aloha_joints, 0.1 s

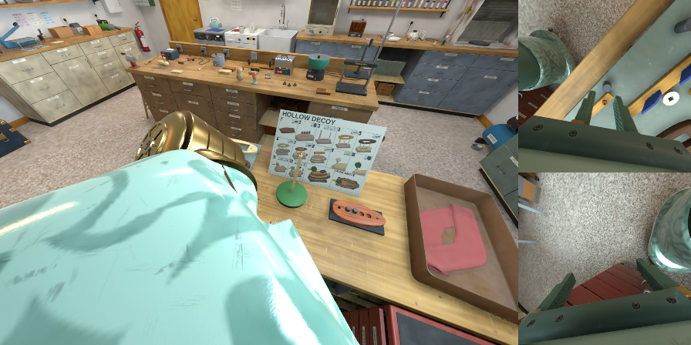R joints -39 0 8 104 19 -100 36, 15 -340 734, -37 -26 -89, 9 94 -31, 110. L joints -48 -1 68 121 84 -115 157, -44 510 916, 0 0 -100, 14 99 0, 33. Torso joints 449. Base. Head 69 48. Camera 61 74 1484, 24 62 -75, 93 -36 0
[-0.836, -0.015, 1.190, 2.113, 1.463, -2.015, 2.735, 0.30, -0.673, -0.001, 0.143, 1.813, 0.323, -1.752, 0.635, 1.00, 0.449, 0.000, 0.000, 0.000, 1.207, 0.845]

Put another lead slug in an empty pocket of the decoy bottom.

[-0.829, -0.014, 1.198, 2.081, 1.442, -1.994, 2.698, 0.30, -0.673, -0.001, 0.143, 1.814, 0.323, -1.752, 0.635, 1.00, 0.449, 0.000, 0.000, 0.000, 1.206, 0.846]
